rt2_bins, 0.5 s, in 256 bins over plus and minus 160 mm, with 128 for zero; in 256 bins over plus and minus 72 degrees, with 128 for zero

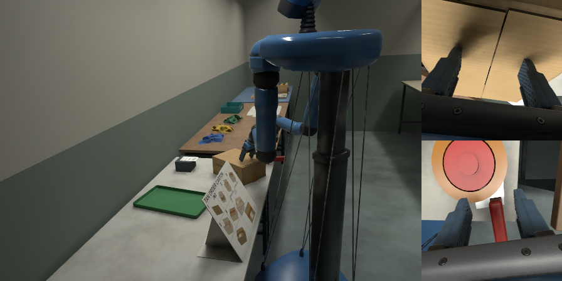R 544 -269 93, 23 25 -94, 73 -68 0, 55. L 458 1 141, 48 0 -88, -1 100 0, 74. Base. Camera -904 1241 850, 77 -56 -30, -60 -80 -7

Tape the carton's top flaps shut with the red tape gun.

0 114 113 83 128 128 127 105 128 128 128 128 128 128 53 128 128 128
